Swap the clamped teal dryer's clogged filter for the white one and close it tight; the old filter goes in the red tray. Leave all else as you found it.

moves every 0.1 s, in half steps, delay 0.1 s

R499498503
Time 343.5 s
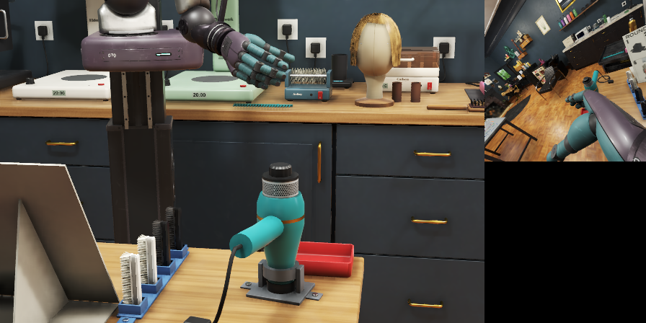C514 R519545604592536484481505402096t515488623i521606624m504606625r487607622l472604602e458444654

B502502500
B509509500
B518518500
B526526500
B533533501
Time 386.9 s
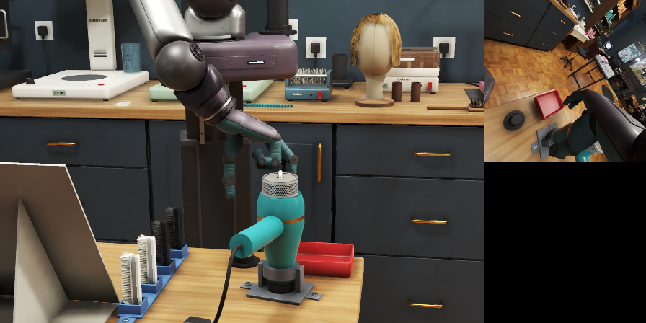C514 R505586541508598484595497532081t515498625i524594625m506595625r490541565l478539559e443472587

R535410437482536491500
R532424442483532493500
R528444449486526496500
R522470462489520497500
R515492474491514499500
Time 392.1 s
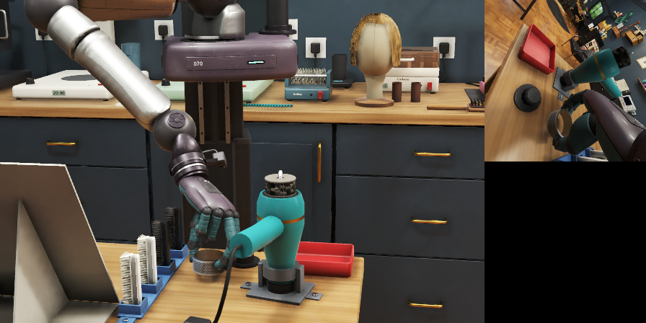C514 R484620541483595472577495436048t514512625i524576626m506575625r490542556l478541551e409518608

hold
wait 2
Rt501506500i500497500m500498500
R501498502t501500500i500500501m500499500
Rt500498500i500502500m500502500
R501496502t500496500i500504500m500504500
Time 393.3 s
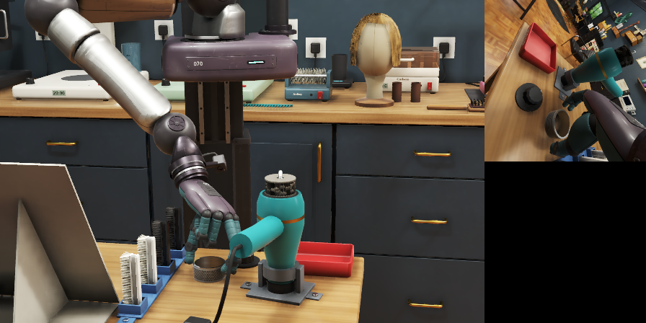C514 R483620541483594472577494436073t514501625i524590625m506589626r490541560l478540554e409517608

R508400498500490500500e513384489
R513384496500484500500i500499500r500500502e526362490
R517376495500480500500r499500502l500500502e538348494
R520372491500478500500e552338498
R524372490500478500500r500500502e566338502
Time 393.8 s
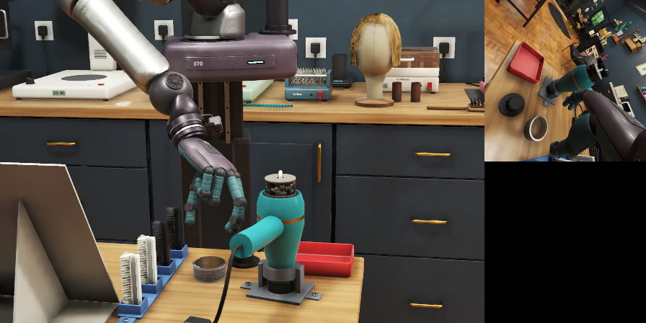C514 R485599541485594470581494442074t515502625i524591626m506591625r490541564l479538558e412493606

R533374485500478500500l500501501e581344504
R544378480500478500500
R560392471500478500500
R574408462500478500500
R587436456500480500500
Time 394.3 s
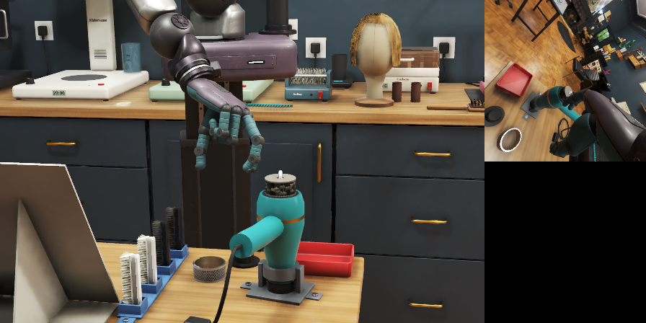C514 R492574537490594468589494455074t515502625i524591626m506591625r490541566l478539560e428463606

R592462452500480500500e599464454
R585490458500484500500e580492448
R569510466500486500500
R544522480500490500500
R524524488500492500500
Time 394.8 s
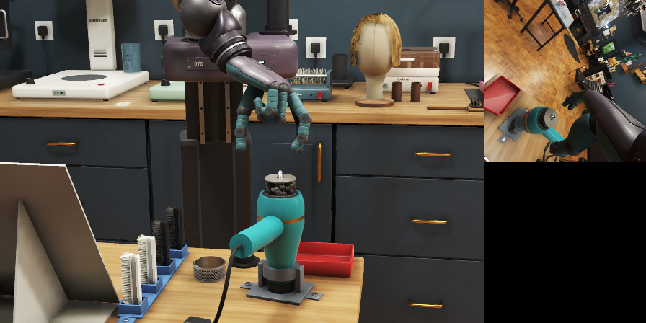C514 R508566528494594468594495466074t515502625i524591626m506591625r490541566l478539560e446455598

R510516497
R502508499
hold
hold
R499500503
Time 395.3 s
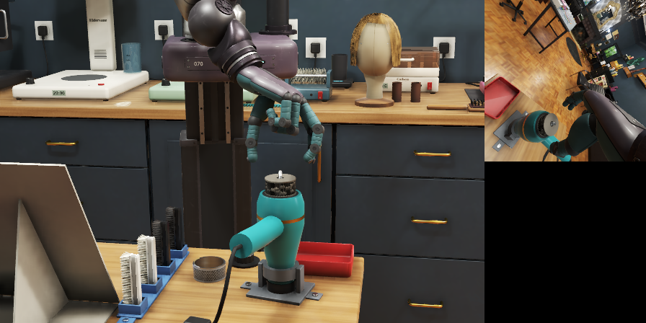C514 R513570526495595468595495471074t515502625i524591626m506591625r490541566l478539560e448458594

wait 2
R499518503t500510500i500489500m500488500
R499536503
R498550501t500510500i500489500m500488500
R498552501t500509500i500488500m500488500
R498542501t500509500i500489500m500489500
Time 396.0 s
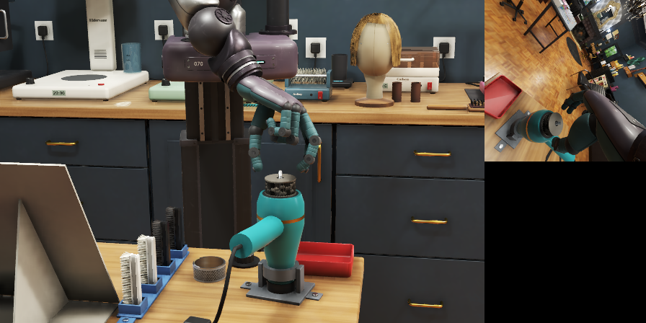C514 R513574526495595468595495471056t515510625i524581626m506581626r490541566l478539560e446463592

R499526503t500509500i500494500m500494500
R499514503t500500499i499498499m500499499
Rt501504499i499496499m500497498r500500499l500500499
Rt502508499i499494499m500494498r500500497l501500497
Rt502510499i499493499
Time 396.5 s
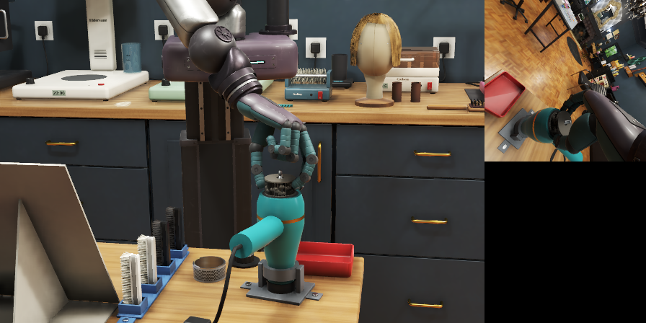C514 R513581525495595468595495471043t515515624i524574625m506573625r490541565l478539560e443468589

Rt502512499i499492499m500493499r500500497l501501497
Rr500500497l501500498
Rm500493498l500500498
Rr500500497l500500498
hold
Rt502511498r500501497l500501498
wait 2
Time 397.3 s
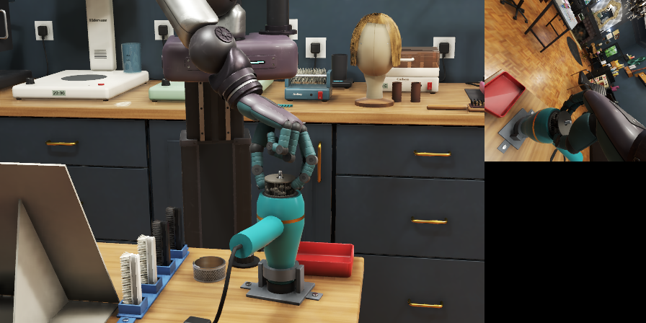C514 R513581525495595468595495471041t515516625i524573626m506572625r491541559l479540554e443468589

R499486503r499501498l500501498
R497468503
R499438503
R500416508
R513414529500492500500
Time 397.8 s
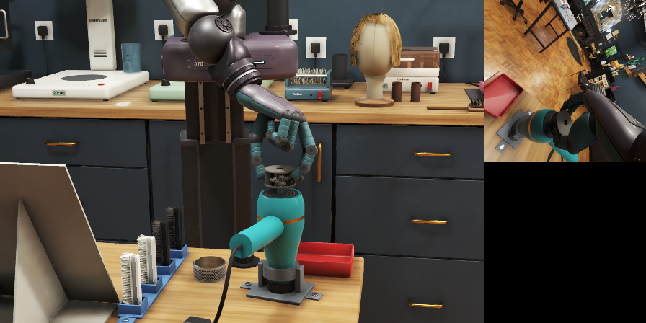C514 R513577525495595468595495471041t516516624i524573626m506572625r490542556l478541551e444465591

R531428553500486500500
R549464577500480500500
R559500588500478500500
R557540589500478500500
R550570579500478500500t500512499r500501500
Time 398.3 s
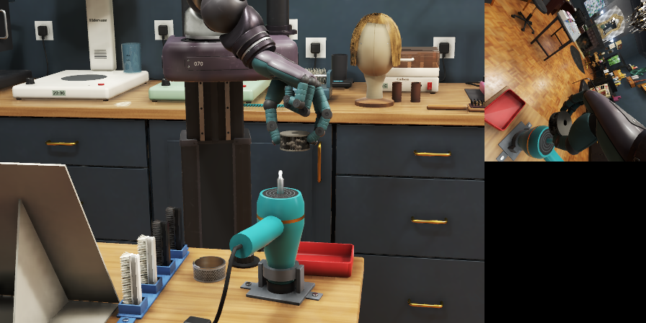C514 R521566537498594467598495481041t516516624i524573626m506572625r490542556l478541551e448454598

R539594563499476498500
R530608549499476498500
R522612535499478498500
R515612527500480500500
R511600522500482500500
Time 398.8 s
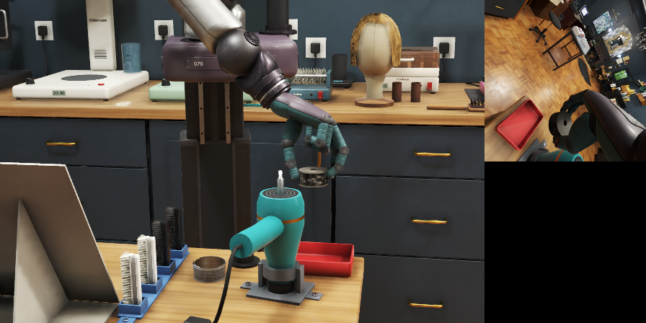C514 R528586548504594467600494497042t515515625i524572626m506572625r490543556l478541551e442472588

R507586517500484500500
R504566511500488500500
R502548508500490500500
R499528504
hold
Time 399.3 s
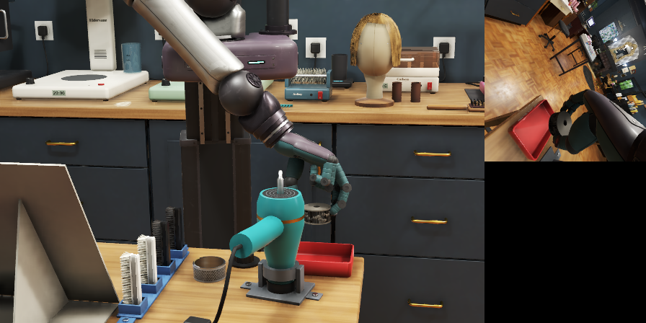C514 R530601551507595468600495507042t515515625i524572626m506572625r490543556l478541551e440489581

hold
hold
hold
R501532502
R501564502
R501588502t499512498i500494499m500495499
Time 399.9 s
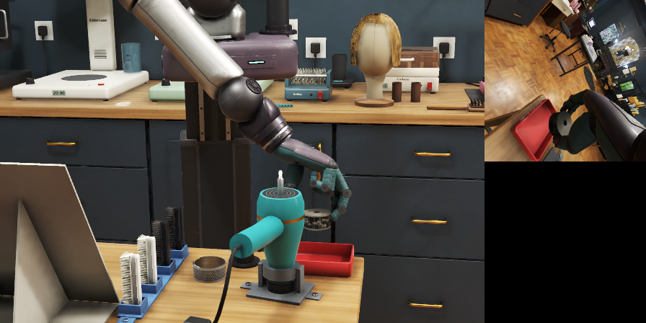C514 R530605551508595468600494507042t515515625i524572626m506572625r490543556l478541551e440491580

R501588502
R499572503
R499552503
R499530503
hold
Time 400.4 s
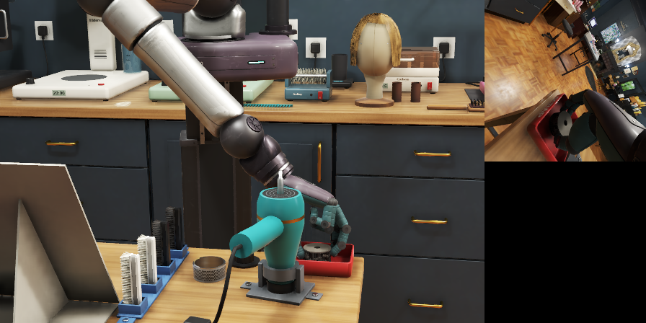C514 R530620551508595468600494507041t514516624i524572626m506572625r490543556l478541551e439508578

Rt502512499
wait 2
Rt501506499i499497499m500497499
R501498502t499500500i500499500m500499500
R501490502t500498500i500502500m500502500
R501478502t500496500i500505500m500505500
R499456503t501491500i500514500m500513500r500499502l500499501
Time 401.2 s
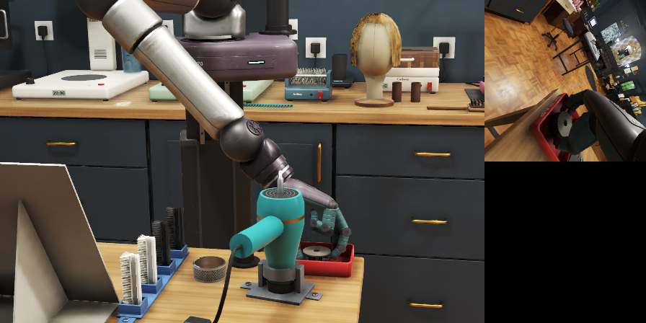C514 R530620551508595468600495507045t514513624i524574626m506573626r490543556l478541551e439509578

R495438506t501486500i500518500m500518500r500497503l501497503
R475428520500506500500t501491500i500513500m500514500r500498506l501498505
R452428542500512500500r500499504l500499503
R424440564500518500500r500500503l500500502
R404456581500520500500t500501500r500500502l500500502
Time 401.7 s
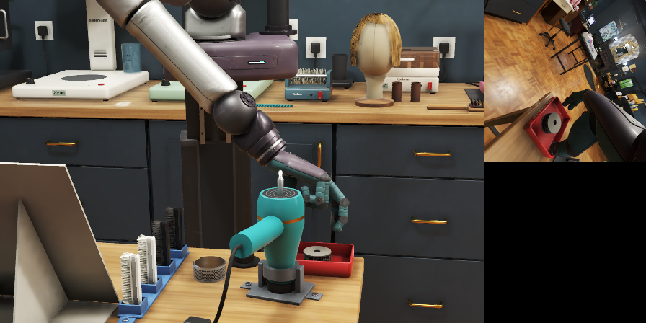C514 R527609553507594468600495505075t515502624i524591626m506591626r490540561l479539555e436498581

R392470591502520499500r500500502
R390478596502520499500r500500502l501500502
R390482596502520499500r500500502l501500502
R390484596501522502500r500500502
R387484592503522501500r500500502
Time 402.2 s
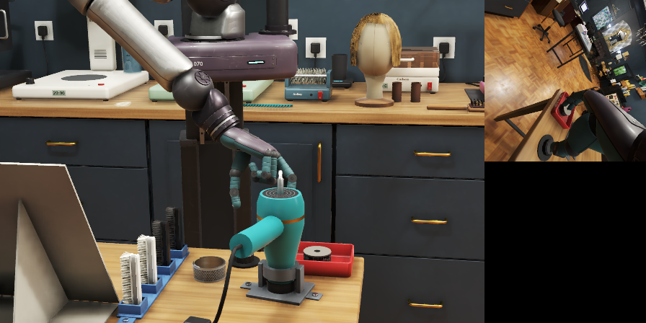C514 R504602573502595468599494489074t515502624i524592626m506592626r490540565l479539558e414494603

R384482585502522499500l500500501
R377482568502520499500
R369482550500520500500
R363482524503520501500
R360482500503522501500e499450624
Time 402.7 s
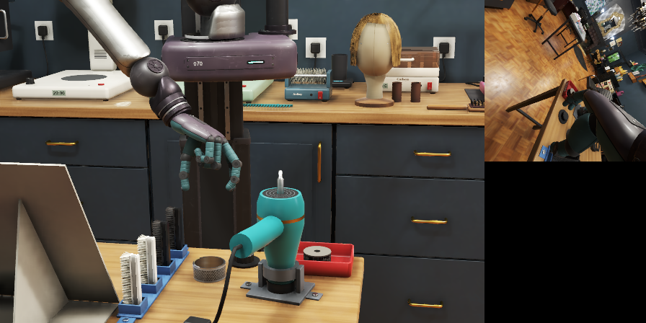C514 R479599587498595468596494474074t515502624i524592626m506592626r490540566l479539560e400489637

R362482474503522501500e508454586
R365482457500522500500e511464555
R367482443500520500500e510472531
R369484438500520500500
R369494436500520500500
